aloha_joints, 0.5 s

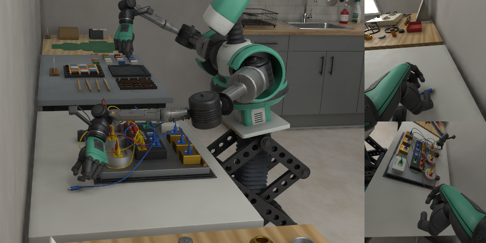R joints 115 85 -77 101 119 -100 -42, 402 -373 263, -13 -15 -98, 36 92 -19, 11, tips 17 28 106, 17 66 108, 7 43 74, -10 40 66, -22 39 59. L joints 83 41 -82 73 32 -91 148, 675 374 33, 52 12 -84, 23 -97 0, 14, tips 17 -26 106, 17 -67 107, 7 -43 74, -10 -40 66, -21 -39 60. Torso joints 194. Base. Camera 763 1915 680, -24 -93 -29, -97 24 4
[1.455, 0.720, -1.438, 1.273, 0.558, -1.596, 2.590, 0.14, 0.017, -0.026, 0.106, 0.017, -0.067, 0.107, 0.007, -0.043, 0.074, -0.010, -0.040, 0.066, -0.021, -0.039, 0.060, 2.002, 1.479, -1.349, 1.768, 2.084, -1.747, -0.729, 0.12, 0.017, 0.028, 0.106, 0.017, 0.066, 0.108, 0.007, 0.043, 0.074, -0.010, 0.040, 0.066, -0.022, 0.039, 0.059, 0.194, 0.000, 0.000, 0.000]

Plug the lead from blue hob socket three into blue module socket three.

[1.437, 0.705, -1.440, 1.246, 0.547, -1.575, 2.598, 0.14, 0.017, -0.026, 0.106, 0.017, -0.067, 0.107, 0.007, -0.044, 0.074, -0.010, -0.040, 0.066, -0.021, -0.039, 0.059, 2.002, 1.479, -1.349, 1.768, 2.084, -1.747, -0.729, 0.12, 0.017, 0.028, 0.106, 0.017, 0.067, 0.108, 0.007, 0.044, 0.074, -0.010, 0.040, 0.066, -0.021, 0.039, 0.059, 0.194, 0.000, 0.000, 0.000]
